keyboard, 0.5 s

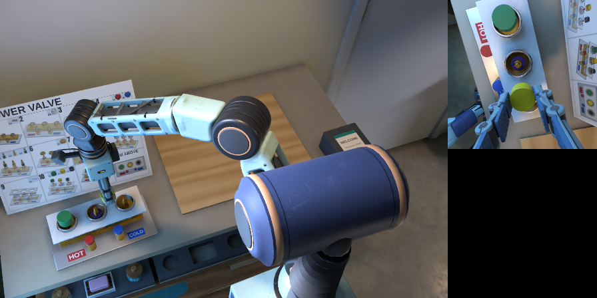R -253 1033 647, 1 100 0, -42 0 91, 35. Base. Camera 1193, 4 79 61, 100 -5 0

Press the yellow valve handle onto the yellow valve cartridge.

> a32 f20 s13 x10
